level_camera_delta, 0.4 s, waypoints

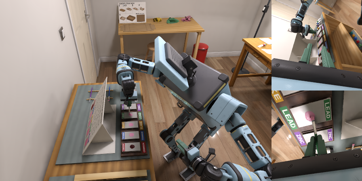R -58 882 938, -1 98 19, -100 0 -7, 8. L 209 780 538, -42 21 88, 22 97 -12, 28. Base. Camera 972, -1 63 78, 100 1 0

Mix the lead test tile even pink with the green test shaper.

R513500496500500500497 L500500500 B500500500
